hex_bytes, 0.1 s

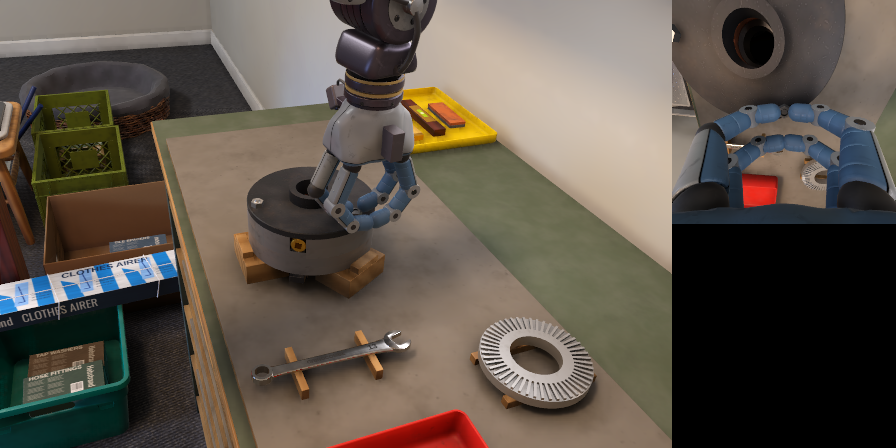R 47 375 563, -1 100 0, 88 0 47, 7, tips 19 -11 131, 18 12 131, -18 6 129, -18 -6 129. Base. Camera 483, 2 56 83, 100 -4 0

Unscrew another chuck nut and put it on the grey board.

80982F7FF8047FF55AFFF800800800800800800800800800800800800800800800
